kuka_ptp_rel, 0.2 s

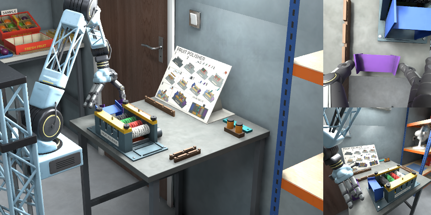R joints -15 30 25 108 -29 59 -122, 567 276 63, -1 -28 -96, -100 3 0, 124, tips 0 -75 176, 30 125 156, 0 72 178, -30 124 158. Torso joints 386. Base. Camera -761 -1801 1104, 57 72 -40, 78 -62 0

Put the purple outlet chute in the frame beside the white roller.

PTP_REL {A1 0.07, A2 0.11, A3 -0.07, A4 0.13, A5 -0.12, A6 -0.25, A7 0.02}
GRIP(124.1)
